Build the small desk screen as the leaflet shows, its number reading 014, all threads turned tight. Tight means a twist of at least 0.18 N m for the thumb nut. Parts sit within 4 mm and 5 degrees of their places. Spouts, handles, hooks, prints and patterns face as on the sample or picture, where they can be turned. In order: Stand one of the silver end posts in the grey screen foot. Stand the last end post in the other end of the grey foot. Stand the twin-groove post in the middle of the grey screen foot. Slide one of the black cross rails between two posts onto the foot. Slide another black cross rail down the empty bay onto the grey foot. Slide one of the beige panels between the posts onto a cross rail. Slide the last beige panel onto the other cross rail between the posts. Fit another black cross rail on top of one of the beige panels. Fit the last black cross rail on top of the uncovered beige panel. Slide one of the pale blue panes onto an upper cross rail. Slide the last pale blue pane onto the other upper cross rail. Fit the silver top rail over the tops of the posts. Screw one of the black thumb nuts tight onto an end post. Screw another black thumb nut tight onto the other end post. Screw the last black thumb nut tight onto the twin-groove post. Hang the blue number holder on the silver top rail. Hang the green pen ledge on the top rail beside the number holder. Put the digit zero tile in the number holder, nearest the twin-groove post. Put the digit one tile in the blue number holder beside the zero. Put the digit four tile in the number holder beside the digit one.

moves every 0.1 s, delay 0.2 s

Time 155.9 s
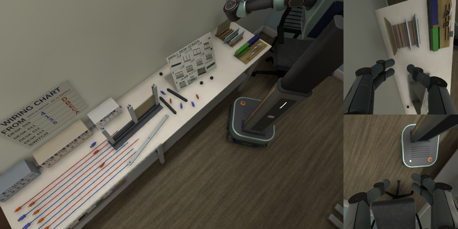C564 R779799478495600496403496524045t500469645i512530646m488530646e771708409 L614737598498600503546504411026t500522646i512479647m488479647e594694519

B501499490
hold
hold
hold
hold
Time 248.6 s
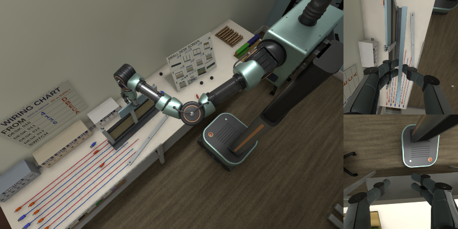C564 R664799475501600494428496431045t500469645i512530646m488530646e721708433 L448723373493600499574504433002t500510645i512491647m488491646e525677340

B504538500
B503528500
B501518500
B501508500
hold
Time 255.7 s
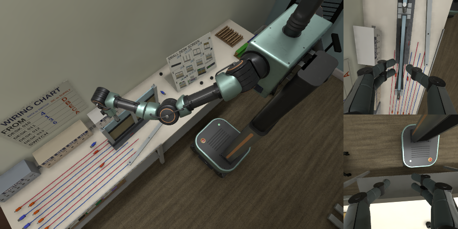C564 R647799462501600493428496431045t500469645i512530646m488530646e701708418 L422747367497600505574505433021t500520646i512481647m488482646e502689347

hold
hold
L509496498t500508500i500493500m500492501
L517494496500499500500t500511500i500490500m500489501
L529493491499498501500m500491500
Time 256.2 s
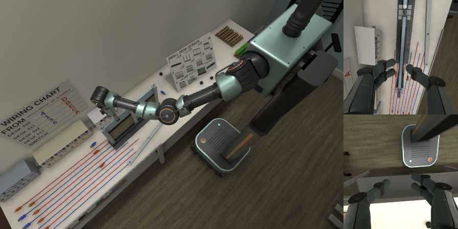C564 R647799462501600493428496431045t500469645i512530646m488530646e701708418 L422746367497600505574506433022t500520646i512481647m488481646e501689347

L538494488500497501500
L542506488500497500500
L542522490500497499500m500499500
L537537494500497498500
L531545498
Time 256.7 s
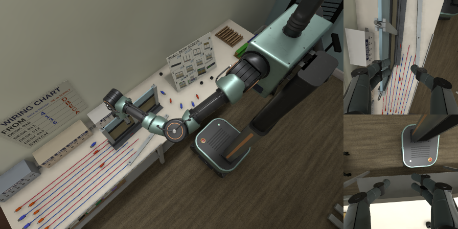C564 R647799461501600494428496431045t500469645i512530646m488530646e701708418 L439747362496600503577505436042t500530646i512471647m488471647e510686324

L526550500500498499500
L524552500500497500500
L523551500500497500500
L523552500500497500500
L522552499499497500500
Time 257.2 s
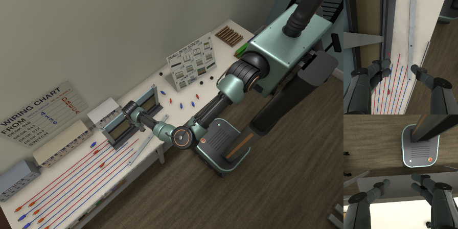C564 R647799462501600493428496431045t500469645i512530646m488530646e701708418 L453772361497600503580504440042t500530646i512471647m488471647e519692318

L521552498499497500500
L517548498
L515546498500498500500
L509535499
L504524500
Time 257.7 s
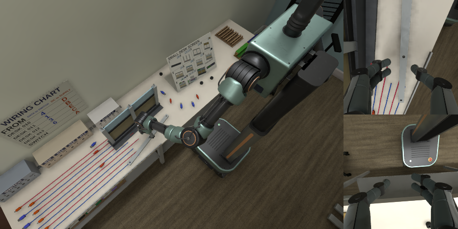C564 R647799462501600493428496431045t500469645i512530646m488530646e701708418 L464800360498600502582503443042t500530646i512471647m488471647e529708325

L502512500
hold
hold
hold
hold
L500499500
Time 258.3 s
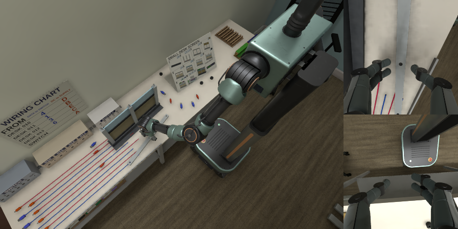C564 R647799462501600493428496431045t500469645i512530646m488530646e701708418 L465809360497600502583503444042t500530646i512471647m488471647e531713332

L499499500
hold
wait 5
L501502500t500497499i500503499m500502499
L501506500499500500500t500492498i500507498m500506499
L500511500t500497499i500503499m500502499
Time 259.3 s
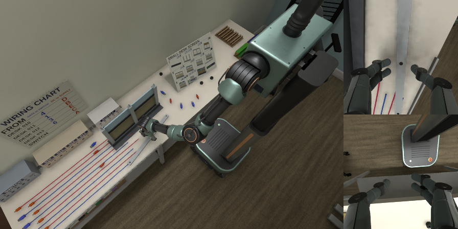C564 R647799462501600493428496431045t500469645i512530646m488530646e701708418 L465809360497600502583503444042t500530646i512471647m488471647e531713332

L500513501t500492498i500507499m500506499
L500510500t500502501i500498501m500499501
L500505500t500499501i500502501m500502501
L501503500t500498502i500503501m500503501
hold
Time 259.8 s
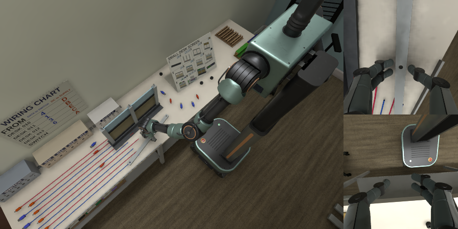C564 R647799462501600493428496431045t500469645i512530646m488530646e701708418 L465814360498600501583503444030t500524644i512477646m488476645e531715337

L501500500t500496500i500505500m500505500
Lt500494500i500505500m500505500
Li500505500m500505500
Lt500499500i500501500m500505500
Lt500493497i500506498m500505498
